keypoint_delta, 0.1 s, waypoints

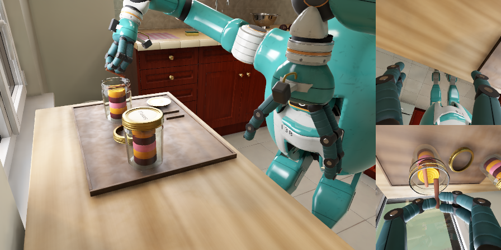R -208 205 736, -31 84 -44, 61 -17 -78, 4, tips 0 -12 130, 12 9 131, -12 9 131. L 171 233 386, 0 100 0, -71 0 71, 126, tips 0 75 145, 12 -74 147, -12 -74 147. Base. Camera 363, 1 45 89, 100 -2 0

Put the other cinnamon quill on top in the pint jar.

R499528499502500497497501504t500504498i500498498m500498499 L500500500 B500500500
